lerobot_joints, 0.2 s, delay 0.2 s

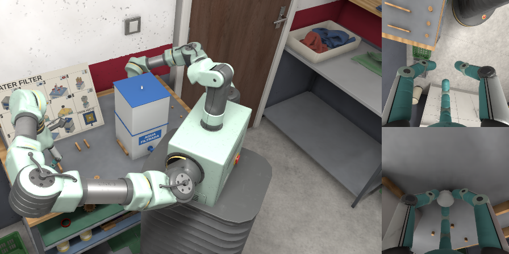R joints 84 53 -108 76 -105 76 -82, 528 -401 843, 0 8 -100, -13 -99 -7, 31, tips 0 -22 147, 20 12 146, -21 12 146. L joints 128 48 -113 105 -101 110 -149, 456 271 1154, 0 1 -100, -97 -25 0, 43, tips 0 30 146, 25 -15 146, -26 -14 146. Torso joints 405. Base. Camera -175 812 2065, 23 -69 -68, -91 -40 11
{"right_j1.pos": 83.6, "right_j2.pos": 53.2, "right_j3.pos": -108.5, "right_j4.pos": 76.4, "right_j5.pos": -105.1, "right_j6.pos": 76.1, "right_j7.pos": -82.1, "right_grip.pos": 22, "right_thumb_x.pos": 0.0, "right_thumb_y.pos": -22.5, "right_thumb_z.pos": 146.7, "right_index_x.pos": 20.0, "right_index_y.pos": 12.0, "right_index_z.pos": 146.4, "right_middle_x.pos": -20.9, "right_middle_y.pos": 12.1, "right_middle_z.pos": 146.3, "left_j1.pos": 127.5, "left_j2.pos": 48.4, "left_j3.pos": -113.1, "left_j4.pos": 105.0, "left_j5.pos": -101.0, "left_j6.pos": 109.6, "left_j7.pos": -149.2, "left_grip.pos": 30, "left_thumb_x.pos": 0.0, "left_thumb_y.pos": 29.7, "left_thumb_z.pos": 146.4, "left_index_x.pos": 25.5, "left_index_y.pos": -14.8, "left_index_z.pos": 146.2, "left_middle_x.pos": -25.9, "left_middle_y.pos": -14.3, "left_middle_z.pos": 146.5, "t1.pos": 404.7, "forward.pos": 0.0, "left.pos": 0.0, "turn_left.pos": 0.0}

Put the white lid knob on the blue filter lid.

{"right_j1.pos": 95.0, "right_j2.pos": 55.4, "right_j3.pos": -112.3, "right_j4.pos": 81.5, "right_j5.pos": -104.4, "right_j6.pos": 84.1, "right_j7.pos": -93.6, "right_grip.pos": 11, "right_thumb_x.pos": 0.0, "right_thumb_y.pos": -16.1, "right_thumb_z.pos": 144.1, "right_index_x.pos": 11.9, "right_index_y.pos": 7.1, "right_index_z.pos": 143.0, "right_middle_x.pos": -13.1, "right_middle_y.pos": 7.4, "right_middle_z.pos": 143.0, "left_j1.pos": 127.6, "left_j2.pos": 48.4, "left_j3.pos": -113.1, "left_j4.pos": 105.1, "left_j5.pos": -101.0, "left_j6.pos": 109.7, "left_j7.pos": -149.2, "left_grip.pos": 31, "left_thumb_x.pos": 0.0, "left_thumb_y.pos": 30.2, "left_thumb_z.pos": 146.7, "left_index_x.pos": 25.1, "left_index_y.pos": -15.0, "left_index_z.pos": 146.4, "left_middle_x.pos": -26.1, "left_middle_y.pos": -14.0, "left_middle_z.pos": 146.6, "t1.pos": 404.2, "forward.pos": 0.0, "left.pos": 0.0, "turn_left.pos": 0.0}
